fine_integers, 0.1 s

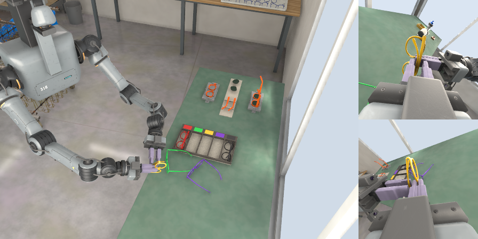R 750 66 157, 51 80 -30, 74 -59 -32, 4. L 728 88 167, 69 -66 -30, -56 -75 36, 22. Base. Camera 1397 -456 1262, -50 52 -69, 71 70 2
74967,6636,15738,-19547,-6656,-11898,354,72786,8811,16706,20779,-3904,13020,2200,0,0,0

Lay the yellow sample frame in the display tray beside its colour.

75014,6597,15757,-19544,-6658,-11900,8,73077,8599,16696,20563,-3844,12775,700,-1,6,0
